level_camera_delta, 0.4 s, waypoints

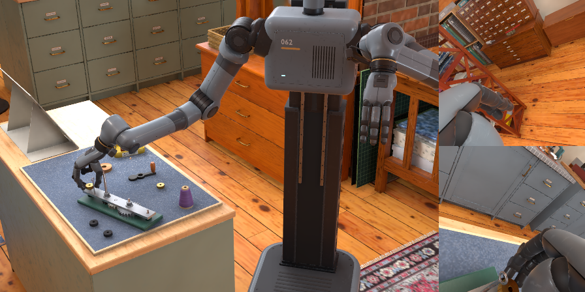R -459 1022 1755, 0 100 1, -100 0 -3, 27, tips 16 25 124, 25 68 124, 6 68 124, -13 41 61. L 352 659 1371, 1 100 0, 28 0 96, 96, tips 17 13 122, 29 -106 123, 6 -107 125, -18 -107 121. Base. Camera 1094, -1 45 89, 100 3 0

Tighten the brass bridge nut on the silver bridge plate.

R500499502499398499501t501500500i500501500m500501500r500499505 L500499501500500500500 B500500500
